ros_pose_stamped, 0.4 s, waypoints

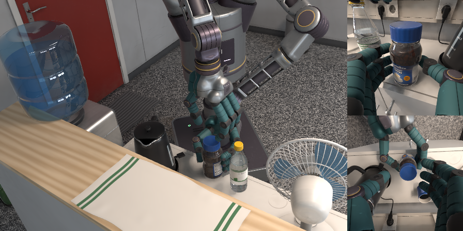R 744 -180 1026, -1 0 -100, 74 68 -1, 86, tips 0 -59 232, 37 55 234, 0 55 234, -37 55 234. L 762 -184 872, 88 -46 -15, -46 -89 0, 65, tips 0 49 231, 37 -45 234, 0 -44 234, -37 -47 235. Camera 1779 -383 1870, -80 5 -60, 15 98 -11
right_pose: {position: {x: 0.7442, y: -0.1803, z: 1.0265}, orientation: {x: -0.402, y: -0.916, z: 0.002, w: 0.006}}
right_gripper: {position: 0.0855}
right_thumb: {thumb_x: 0.0000, thumb_y: -0.0586, thumb_z: 0.2317}
right_index: {index_x: 0.0368, index_y: 0.0552, index_z: 0.2342}
right_middle: {middle_x: 0.0000, middle_y: 0.0552, middle_z: 0.2342}
right_ring: {ring_x: -0.0368, ring_y: 0.0552, ring_z: 0.2342}
left_pose: {position: {x: 0.7622, y: -0.1842, z: 0.8715}, orientation: {x: 0.738, y: -0.182, z: 0.632, w: 0.154}}
left_gripper: {position: 0.0646}
left_thumb: {thumb_x: 0.0000, thumb_y: 0.0487, thumb_z: 0.2312}
left_index: {index_x: 0.0368, index_y: -0.0455, index_z: 0.2345}
left_middle: {middle_x: 0.0000, middle_y: -0.0442, middle_z: 0.2343}
left_ring: {ring_x: -0.0368, ring_y: -0.0473, ring_z: 0.2346}

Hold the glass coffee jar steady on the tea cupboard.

right_pose: {position: {x: 0.7440, y: -0.1797, z: 1.0268}, orientation: {x: -0.402, y: -0.916, z: 0.002, w: 0.005}}
right_gripper: {position: 0.0856}
right_thumb: {thumb_x: 0.0000, thumb_y: -0.0589, thumb_z: 0.2317}
right_index: {index_x: 0.0369, index_y: 0.0563, index_z: 0.2344}
right_middle: {middle_x: 0.0000, middle_y: 0.0564, middle_z: 0.2344}
right_ring: {ring_x: -0.0369, ring_y: 0.0564, ring_z: 0.2344}
left_pose: {position: {x: 0.7526, y: -0.1817, z: 0.8830}, orientation: {x: 0.737, y: -0.181, z: 0.632, w: 0.154}}
left_gripper: {position: 0.0499}
left_thumb: {thumb_x: 0.0000, thumb_y: 0.0208, thumb_z: 0.2231}
left_index: {index_x: 0.0369, index_y: -0.0288, index_z: 0.2306}
left_middle: {middle_x: 0.0000, middle_y: -0.0295, middle_z: 0.2304}
left_ring: {ring_x: -0.0369, ring_y: -0.0295, ring_z: 0.2306}
